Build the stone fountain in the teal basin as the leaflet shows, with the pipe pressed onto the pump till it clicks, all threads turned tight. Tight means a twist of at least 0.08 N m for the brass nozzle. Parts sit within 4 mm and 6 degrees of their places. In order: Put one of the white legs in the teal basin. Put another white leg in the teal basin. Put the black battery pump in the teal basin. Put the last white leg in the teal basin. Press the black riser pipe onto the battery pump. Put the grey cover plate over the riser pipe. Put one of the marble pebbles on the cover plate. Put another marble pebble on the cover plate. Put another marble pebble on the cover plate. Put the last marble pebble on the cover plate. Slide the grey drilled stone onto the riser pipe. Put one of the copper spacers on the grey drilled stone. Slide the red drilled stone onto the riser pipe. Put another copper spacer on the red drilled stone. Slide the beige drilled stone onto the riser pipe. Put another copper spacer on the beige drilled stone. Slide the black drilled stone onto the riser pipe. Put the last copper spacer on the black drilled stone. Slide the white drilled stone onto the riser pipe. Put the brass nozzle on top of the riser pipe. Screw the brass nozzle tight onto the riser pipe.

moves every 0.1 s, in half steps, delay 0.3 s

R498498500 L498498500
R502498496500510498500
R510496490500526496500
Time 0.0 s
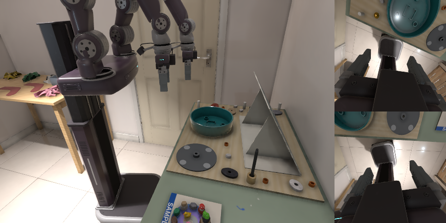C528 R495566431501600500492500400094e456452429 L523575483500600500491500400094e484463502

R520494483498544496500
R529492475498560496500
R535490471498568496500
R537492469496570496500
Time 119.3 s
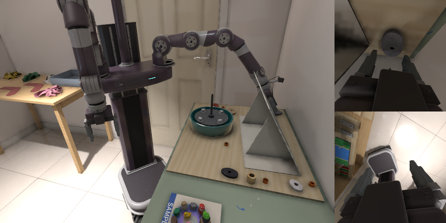C528 R430610409500600499404500471094e423487431 L648633487547585478542500591065e572533508

hold
hold
L498498502500500500460
L498498502500500500460
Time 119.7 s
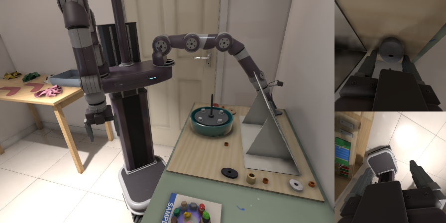C528 R430610409500600499404500471094e423487431 L648637487548585478542500591065e572538508

L496498500500500498460
L496496500500500498490
L498498502500500500490
L498498502500500500490
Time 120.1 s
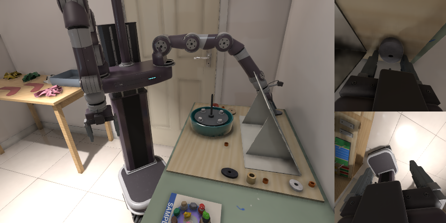C528 R430610409500600499404500471094e423487431 L648637487548585478542500591057e572538508

hold
hold
hold
hold
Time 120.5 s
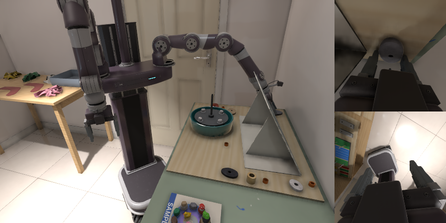C528 R430610409500600499404500471094e423487431 L648637487548585478542500591057e572538508

hold
hold
L496498502
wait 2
L492476512500502500500
L487452522500504500500
L477430539500508500500
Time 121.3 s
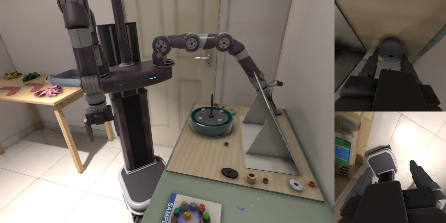C528 R430610409500600499404500471094e423487431 L648637487548585478542500591057e572538508

L461422555500516500500
L437424542500526500500
L411430522500536500500
L396442499500542502500
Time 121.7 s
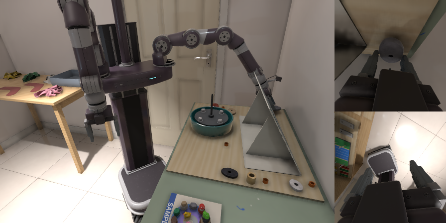C528 R430610409500600500404500471094e423487431 L645629491547585476545500589057e572528512

Re500500502 L392452485500544502500e472428513
L389460475500546502500e472436507
L389464469498548502500
L391462463498550502500
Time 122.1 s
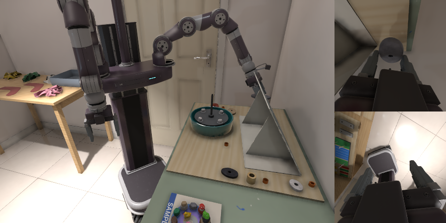C528 R430610409500600499404500471094e423487431 L629615497540585466565500576057e566509519

L391458459498554502500
L395458453500556502500
L397456449500560500500
L399452443498564500500
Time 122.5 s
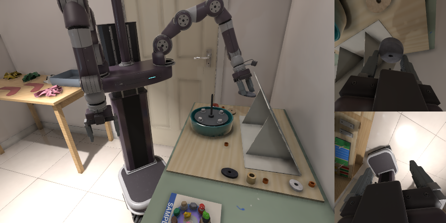C528 R430610409500600499404500471094e423487431 L606607491526585454587500549057e559496519

L403450442498566502500
L411450440500566502500
L419452440500564502500
L437460450500554502500
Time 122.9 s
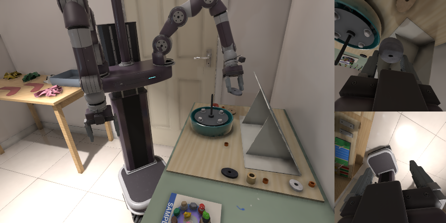C528 R430610409500600499404500471094e423487431 L584598480504585448600500507057e551486515

L455468465498540500500
L474480483498522500500
hold
L498496500
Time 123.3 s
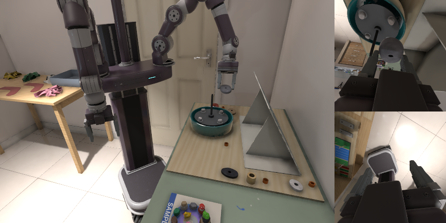C528 R430610409500600500404500471094e423487431 L567589468480585452593501463057e544480507

hold
hold
hold
hold
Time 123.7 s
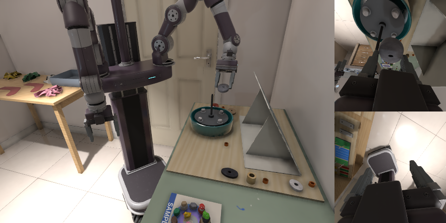C528 R430610409500600499404500471094e423487431 L564587465475585453589500454057e543479505

L500498500
hold
hold
hold
Re498504508 L474498495e482500498
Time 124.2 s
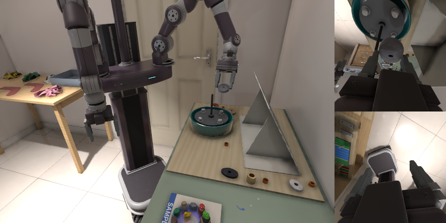C528 R430610409500600499404500471094e423487431 L564587465475585453589500454057e543479505

L448500487
L434500484
L436500484
L454508489
L478516495
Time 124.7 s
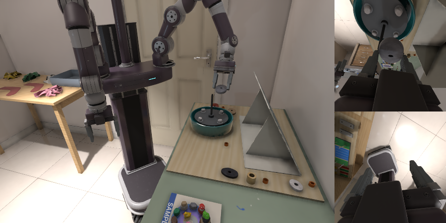C528 R430610409500600499404500471094e423488432 L559587463476585453589500454057e539479504

L494518502
L498518502
L498522502
L498530502
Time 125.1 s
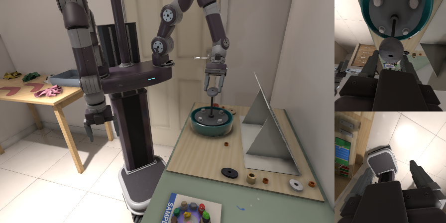C528 R430610409500600500404500471094e423488432 L550589461476585453589500454057e536478502

L498546502
L498560502
L500568502498500500500
L500570502
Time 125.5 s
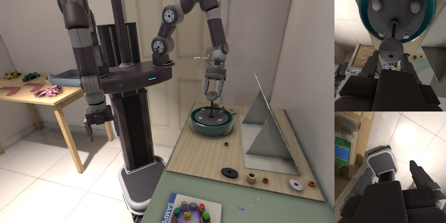C528 R430610409500600499404500471094e423488432 L550595461475585453589501454057e540482500

L498562502500500498500
L498552502
L498534502
L498514502
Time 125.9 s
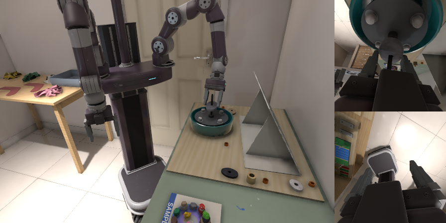C528 R430610409500600499404500471094e423488432 L550610461474584453589501454057e548494497

L498504502
hold
hold
L498498502500500500510
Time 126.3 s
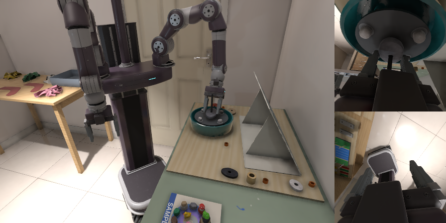C528 R430610409500600499404500471094e423488432 L549618461475585453589501454057e552501495

L498498502500500500509
hold
hold
L500494502
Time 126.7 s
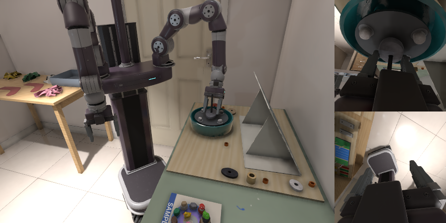C528 R430610409500600499404500471094e423488432 L549619461475585453589500454067e552501495

L508482516
L513466532500502500500
L513456544504520496500
L513448552510538492500
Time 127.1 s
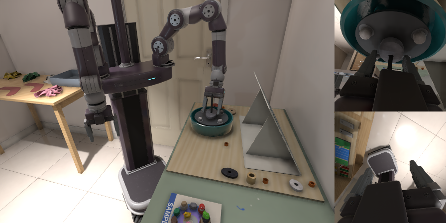C528 R430610409500600500404500471094e423488432 L549618461475585453589501454066e552501495

L507444548516554488500
L499444540518564484500
L499442538518570480500
L501442536516570480500
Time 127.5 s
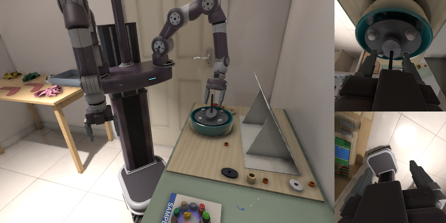C528 R430610409500600499404500471094e423488432 L553609470472587459581499442066e550493501

L501444536513570478500
L503448534509572476500
L505456532507570476500
L505466528505570476500
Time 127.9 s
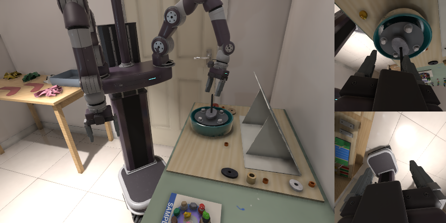C528 R430610409500600500404500471094e423488432 L554597478471594485544499410066e541481501

L505486522499570476500
L504504518497566478500
L502522512496550482500
L502534506496534488500
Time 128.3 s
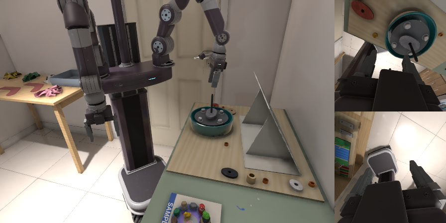C528 R430610409500600500404500471094e423488432 L555588485485599500492499400066e530473503

L502524502498518494500
hold
L498498502
hold
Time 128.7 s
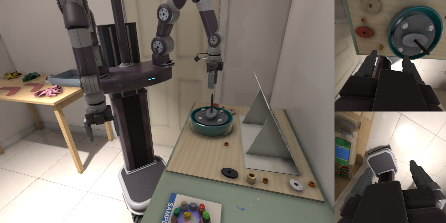C528 R430610409500600500404500471094e423488432 L556592487499600500455499411066e528473503

hold
hold
L498500502
L498500504
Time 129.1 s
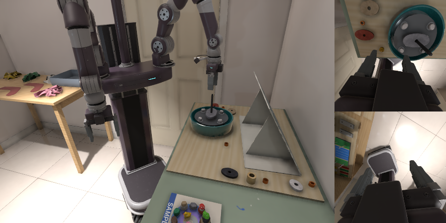C528 R430610409500600499404500471094e423488432 L556593487500600500452500412066e529473502

hold
hold
hold
B500500501
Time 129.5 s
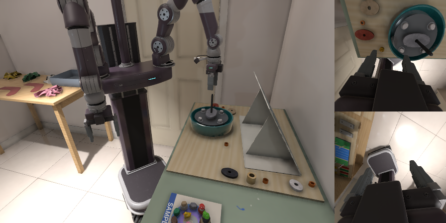C528 R430610409500600500404500471094e423488432 L556593487500600500453500412066e529473502

B500499504
B499497509
B499495514
B499494518
L498498500 B499493523
B499491528
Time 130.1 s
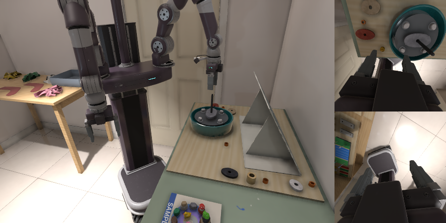C528 R431610409500600500405500470094e423488432 L556594489500600500454500411066e529473503

B499489532
B498488536
B498487541
B498485545
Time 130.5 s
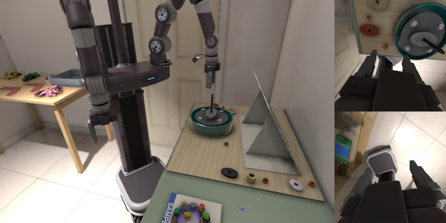C528 R435610407500600499407500464094e426488430 L555594495500600500460500408066e526473508

B498484549
B498483553
B498482556
B498480560
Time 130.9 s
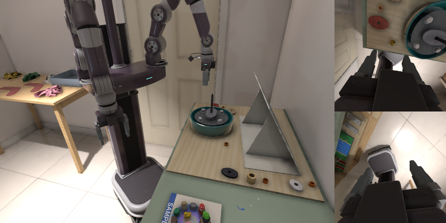C528 R442610405500600499412500452094e431488426 L550593507500600500471500404066e521473516

B498479564
B497478567
B497477570
B498476571
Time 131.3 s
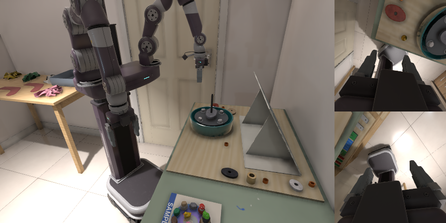C528 R454610403500600499421500438094e439488422 L543594522500600500488500401066e512473526

B498475575
B497475577
B497475578
B497473581
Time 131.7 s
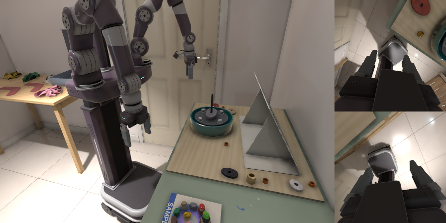C528 R467610404500600499436500423094e449488419 L529593539500600500509500400066e498473536

B497473583
B498472585
B498472584
B497472585
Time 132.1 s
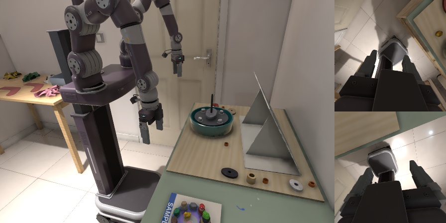C528 R482610408500600500456500410094e461488418 L511594554500600500533500406066e481473544

B497472585
B498471587
B498472587
B497472585
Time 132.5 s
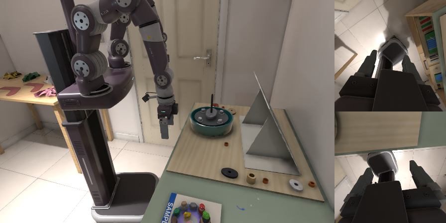C528 R497610416500600500481500402094e473488421 L487593564500600500556500417066e461473548

B497472586
B498473584
B498472584
B497473581
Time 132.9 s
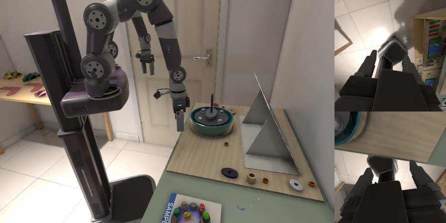C528 R510610428500600500508500400094e486488427 L461594569500600500576500435066e440473546

B497474580
B497474578
B497475576
B498476575
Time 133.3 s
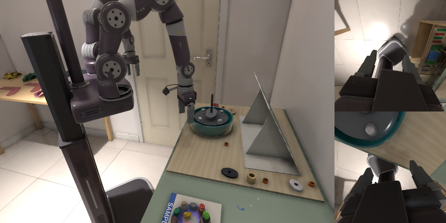C528 R518610443500600500533500405094e495488435 L435593566500600500590500456066e421473539

B498476573
B498477569
B497478566
B497479563
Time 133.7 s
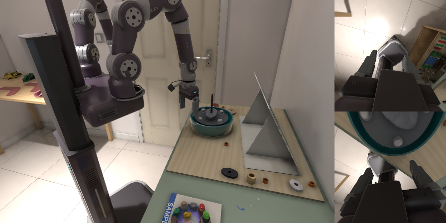C528 R522610458501600500554500416094e502488445 L413593558500600500598500478066e406473528

B498481559
B498482556
B498483552
B498484549
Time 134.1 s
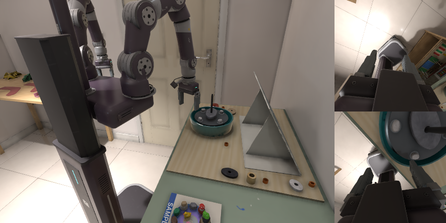C528 R523610471500600500570500428094e506488454 L396593547500600500600500499066e395473516

B498485545
B498486541
B499488536
B499490531
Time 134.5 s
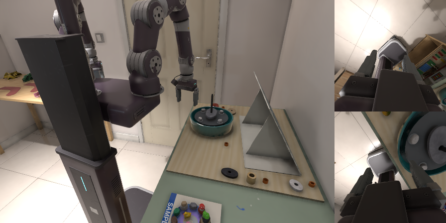C528 R522610482500600500580500441094e508488462 L384593536500600500599500515066e388473505

B499491528
B499493522
B499495518
B499496513
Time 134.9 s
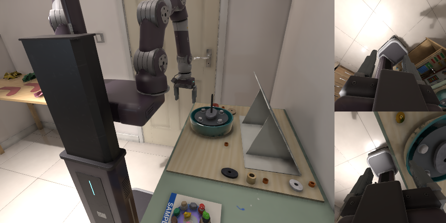C528 R520610489500600500587500450094e508488468 L376593527500600500597500526066e384473497

B499497509
hold
hold
hold
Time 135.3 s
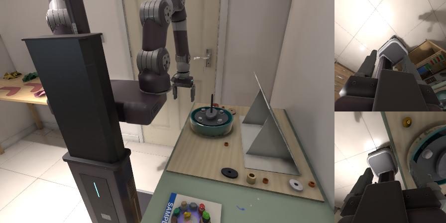C528 R519610492500600500589500455094e508488471 L373593523500600500595500532066e382473493

R507500478498518502460
R515502456496536502460
R524504437494554504460
R528504425494566506482
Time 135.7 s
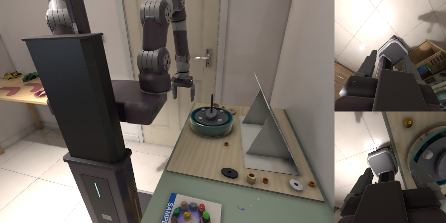C528 R518610493500600500590500456094e508488471 L373593522500600500595500532066e382473492

R528504419494570508500
R530506417494572508500
R528506419494572508500
R528506421496572508500
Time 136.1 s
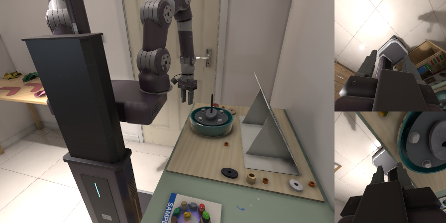C528 R523611481496600497567501426036e514487466 L373593522500600500595500532066e382473492

R528506421496572508500
R528506419498572510500
R530506421500572510500
R530506423500572508500
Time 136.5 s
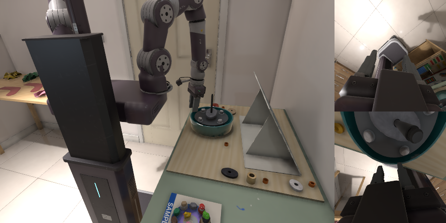C528 R530613463488599499518501402036e524488454 L373593522500600500595500532066e382473492

R530506423500572508500
R530506425502572508500
R532506423504572506500
R534506423506572506500
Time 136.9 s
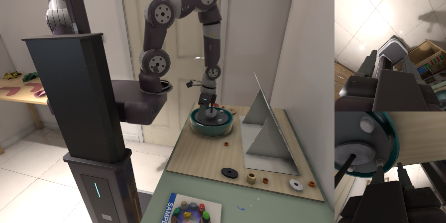C528 R536614446482598509463501407036e533490437 L373593522500600500595500532066e382473492

R534506423506572506500
R536506423506572504500
R538506425508572502500
R538506423508572502500
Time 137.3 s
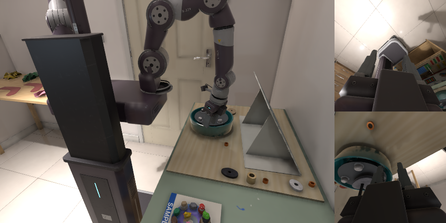C528 R543615429484596523420501440036e536493418 L373593522500600500595500532066e382473492

R538504421508574500500
R540504421508572498500
R540506419508572498500
R540506419508574496500
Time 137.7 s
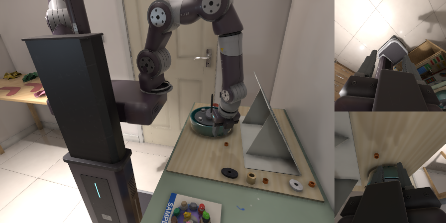C528 R551617412497594535400500490036e535497401 L373593522500600500595500532066e382473492

R542506419506574494500
R544506417506574494500
R546508419506572492500
R552512419504572490500
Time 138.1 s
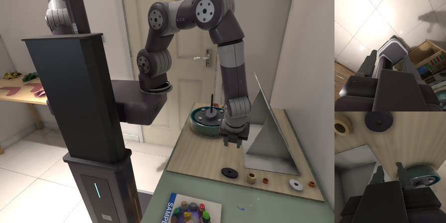C528 R558618397515591538407500538036e530501388 L373593522500600500595500532066e382473492

R560518425502572490500
R566522436502566492500
R561522460500548494500
R548520485498528494500
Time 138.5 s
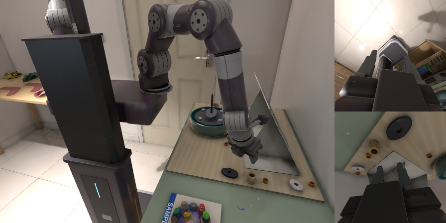C528 R569620377541587526446500584036e527506381 L373593521500600500595500532066e382473492

R528512497498514496500
R510502500498504498500
hold
hold
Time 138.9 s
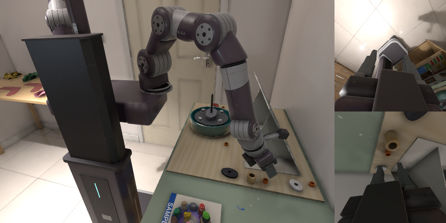C528 R582625367552585511480499598036e531514382 L373593521500600500595500532066e382473492

hold
hold
R502498502
R502498502
